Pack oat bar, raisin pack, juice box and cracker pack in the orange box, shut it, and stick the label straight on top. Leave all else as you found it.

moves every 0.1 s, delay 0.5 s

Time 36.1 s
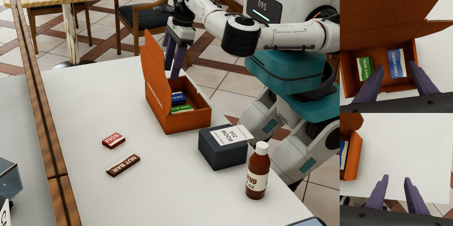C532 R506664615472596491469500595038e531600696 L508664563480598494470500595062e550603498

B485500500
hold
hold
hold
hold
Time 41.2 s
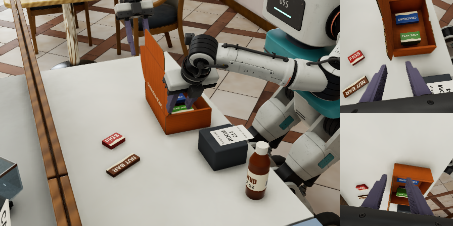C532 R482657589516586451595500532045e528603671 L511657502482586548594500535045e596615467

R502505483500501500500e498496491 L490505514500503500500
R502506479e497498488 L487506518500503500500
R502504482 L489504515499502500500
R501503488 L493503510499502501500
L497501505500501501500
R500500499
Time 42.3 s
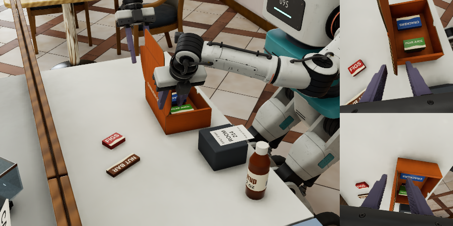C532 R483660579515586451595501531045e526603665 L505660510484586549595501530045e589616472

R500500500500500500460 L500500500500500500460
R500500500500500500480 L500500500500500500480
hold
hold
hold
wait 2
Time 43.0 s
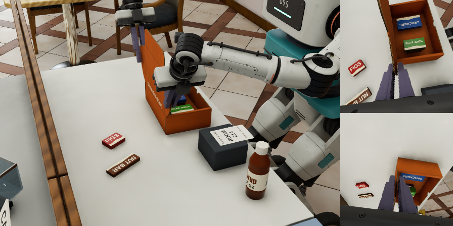C532 R483660579515586451595501531002e526603665 L505660510484586549595501530002e589616472

hold
R501500500500502500500 L500500500500498500500
R502500500499506501500 L501499501500495500500
R504500501499510501500 L503499502500490501500
R505501501500514500500 L505500502500485501500
R506501500500517500500 L506500503501483500500
R507501500500518500500 L505500504501482500500e519498488
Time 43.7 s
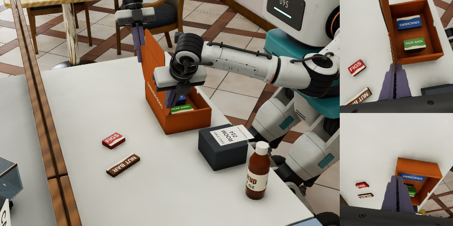C532 R483660579515586451595501530002e526603665 L505660510483586548595501531002e589616472

R507501500499518500500 L505499504500482500500e516495490
R507501500499518500500e508490513 L505499505500482500500e516496493
R507501499500518500500 L505500505501482500500
R507501498500518500500 L505500505501482500500
R506501498500518500500 L504500506501482501500
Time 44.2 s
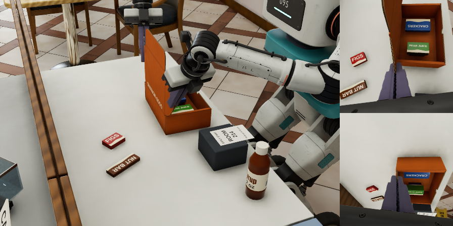C532 R485660579499585448600502503002e530600675 L507660511469585542583502556002e599616465

R506501498500518500500 L503500506501482501500
R507501498499518501500 L503500506501483501500
R507502498499517501500 L504500506500483502500
R507502497499517502500 L504501507500482502500
R507502497498518502500 L503501507501482503500
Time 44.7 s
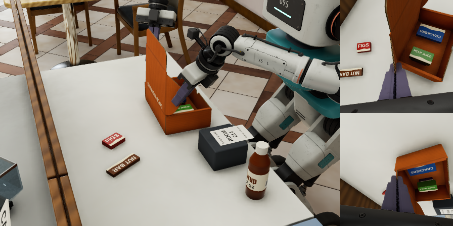C532 R489660579480584450595503468002e533595681 L510660514455585529559503581002e606615461

R506503497498517503500e498489488 L503502507501483503500
R506503497498517503500e496492485 L503502507501483504500e491498504
R506503496497517503500e494496482 L503502507501483504500
R505503496497518503500 L502502506501483504500
R505504496496517503500 L502503506501483505500
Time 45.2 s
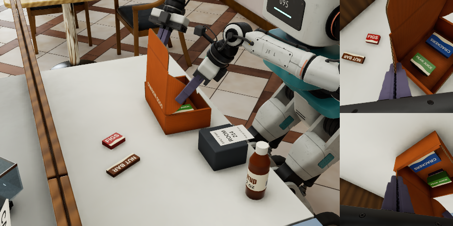C532 R493660577459581458576505436002e534589679 L512660518443581510525505597002e607615461

R505504496496517504500 L502503506501484506500
R506505497495516505500 L502503507501485507500
R506506497494514507500 L503505506501486509500
R506508498493512509500 L504506506500488512500
R506509499493511511500e492513471 L504507505499490513500
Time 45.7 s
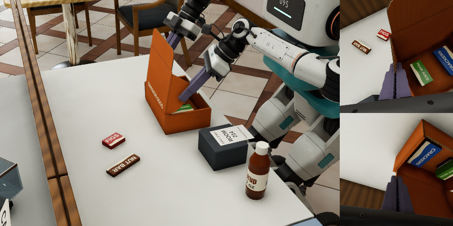C532 R496661576443576467554504416002e531587669 L514661521435576493495504600002e600616464

R505510500493508513500e493516470 L504508504498493514500
R505511500493505514500e493521473 L505509503497495515500
R505511501494503514500e494522475 L505509502497497515500
R504510502496501513500e497521477 L504508502496499513500
R503508502497500509500e500510480 L503506501497500509500
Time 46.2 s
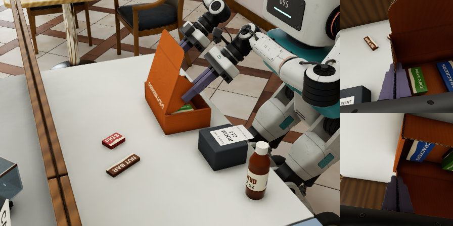C532 R500664574425561476531500405002e526592654 L515664524425561476469500595002e592623470

R502505501498501505500e501499482 L502504501498500505524
R500503501e502498489
R500502501500500500500e501500497 L500500501500500500500
hold
hold
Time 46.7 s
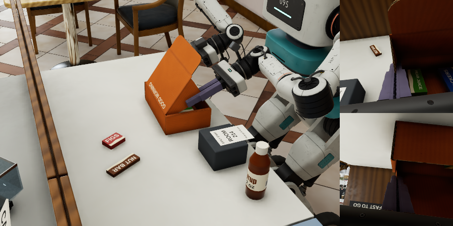C532 R502668574411537473527497404002e524601641 L518669525413537469465497594002e592633473

hold
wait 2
L503500501501500497500
L508500502502500494500
L514499504504500490500e500492497
L519498506505500486500e498488498
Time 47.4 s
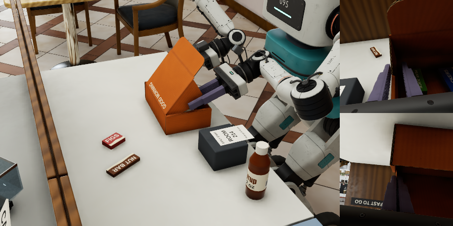C532 R502669574410535473527496404002e524601638 L518669526412536469465497594026e591634474

L522498507505500483500
L523498505505499483500
L522495492503497484500
L519493479501495485500
L512492473499499489500
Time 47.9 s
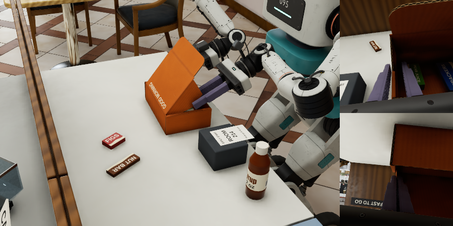C532 R502669574410535473527497404002e524601638 L525668528420553472465497594026e591631473

L504491471498505492519
L496489474498511494500
L491487480498516496500e538482479
L489484488498518497500
L489480495498518497500
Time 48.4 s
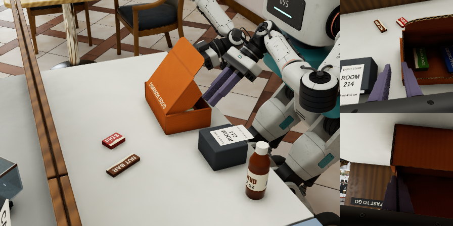C532 R502669574410535473527497404002e524601638 L534665520437572471463505593026e595624468

L488477500498518497500
L488475503498518497500
L488475504498519497500
L489475504497519497500
L489475505497518497500
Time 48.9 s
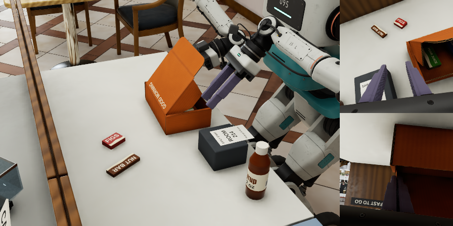C532 R502669574410535473527497404002e524601638 L530657512436576486490510599045e613616458

L489477507498518496500
L489481510498519496500
L489485513498519497500
L490490518498518497500
L490494522498518497500e479494510
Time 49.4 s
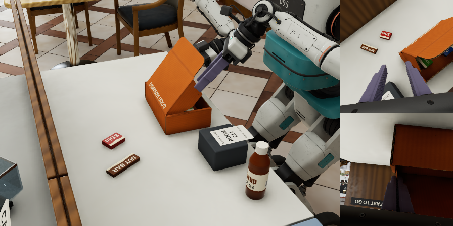C532 R502669574410535473527497404002e524601638 L524643514440580505525513596045e614610458

L490498525498518497500e477494512
L490500527498518497500
L490501528498518497500
L490501528498518497500
L491501528498518497500
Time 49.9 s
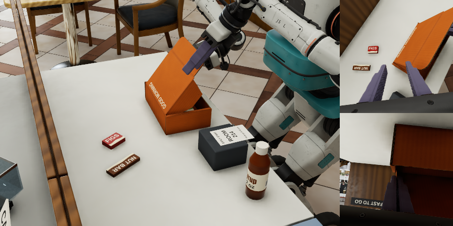C532 R502669574410535473527497404002e524601638 L518636523451584522558513580045e604607462

L491500527498518497500
L491500526498518498500
L492500524498516498500
L494501518499512498500
L497501512499507499500
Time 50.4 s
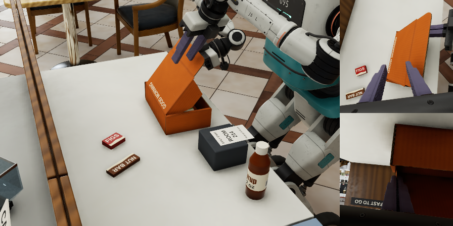C532 R502669574410535473527497404002e524601638 L513636538466588533583511555045e590605472

L504505507499503500500
L511510505
L515516504e509506489
L515520504
L511526503500500499500
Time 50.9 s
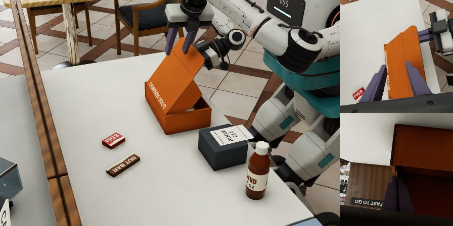C532 R502669574410535473527497404002e524601638 L510636550480590538595509530045e579604482

L506529501
L500527499
L496525498
L497519498
L499511499
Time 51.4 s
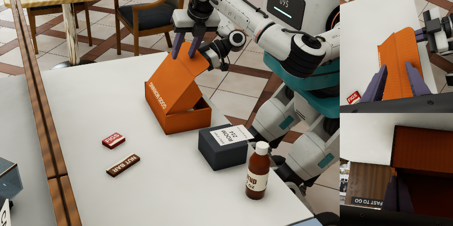C532 R503669574410534473527497404002e524602638 L516645552479590538595509531045e582608478

L500502499
L501499500
L502495500
L503492500
L502493500
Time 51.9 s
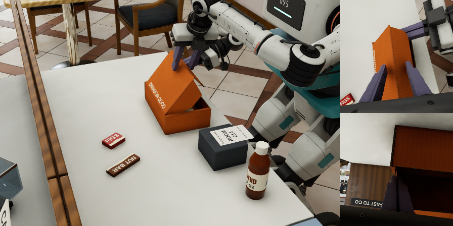C532 R502669574410535474527497404002e524601639 L515651551480590538595508530045e583612478

R500500500500500500524 L501495500
hold
hold
hold
hold
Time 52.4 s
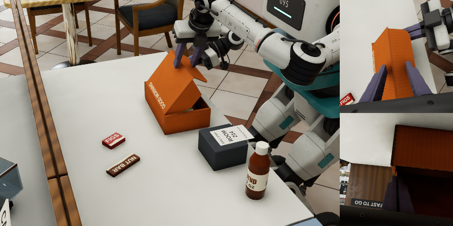C532 R502669574410536474527497404002e524600639 L517648552480590538595508530045e583611478

hold
R503500501500500498500
R508500502502500495500
R514499504504500490500
R519499506505500485500
R522498509505501483500
